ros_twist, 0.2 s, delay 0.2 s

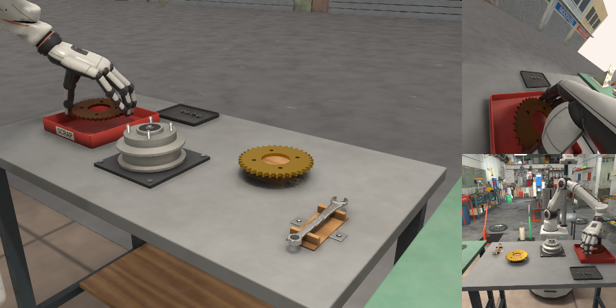R 619 305 51, 10 2 -99, 75 -66 6, 136, tips 22 -16 174, 30 145 178, 6 145 178, -18 141 173, -39 136 151. Base. Camera 18 -751 409, 66 64 -39, 69 -73 -1

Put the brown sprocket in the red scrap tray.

twist: {linear: {x: -0.002, y: 0.001, z: -0.039}, angular: {x: 0.09, y: -0.06, z: -0.01}}
gripper: {position: 0.124}
thumb: {thumb_x: 0.000, thumb_y: 0.000, thumb_z: 0.000}
index: {index_x: 0.000, index_y: 0.000, index_z: 0.000}
middle: {middle_x: 0.000, middle_y: 0.000, middle_z: 0.000}
ring: {ring_x: 0.000, ring_y: 0.000, ring_z: 0.000}
little: {little_x: 0.000, little_y: 0.000, little_z: 0.000}
cmd_vel: {linear: {x: 0.000, y: 0.000}, angular: {z: 0.00}}
